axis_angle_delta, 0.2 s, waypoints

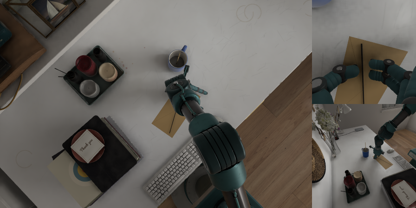R 521 -208 11, -11 -9 -99, -87 -48 14, 15, tips 0 -17 128, 35 99 133, 12 15 131, -12 15 131, -35 99 133. Camera 500 -31 1341, 5 -5 -100, -70 -71 0

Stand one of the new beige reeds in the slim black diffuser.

position: 0.2 -0.1 2.4; rotation: -0.36 -0.61 0.70 1.4; gripper: 0.8; thumb: 0.0 0.3 0.0; index: 0.0 0.4 -0.4; middle: 0.0 -0.2 0.0; ring: 0.0 -0.2 0.0; little: 0.0 0.4 -0.4
